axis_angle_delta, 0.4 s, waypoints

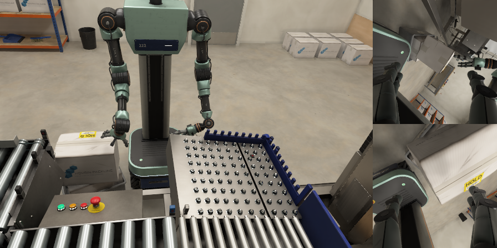R 292 -254 581, -47 -27 -84, -22 -89 41, 126, tips 0 -75 146, 12 74 147, -12 74 147. L 241 103 534, 9 -92 -38, 48 -30 82, 126, tips 0 75 145, 12 -75 147, -12 -74 147. Camera 1452 -63 1613, -77 15 -62, 14 99 7

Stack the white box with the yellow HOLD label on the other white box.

right position: 5.4 -0.2 3.3; rotation: 0.27 -0.93 -0.24 14.9; gripper: 12.6; thumb: 0.0 0.0 0.0; middle: 0.0 0.0 0.0
left position: 0.0 0.0 0.0; thumb: 0.0 0.1 0.0; index: 0.0 0.0 0.0; middle: 0.0 0.0 0.0
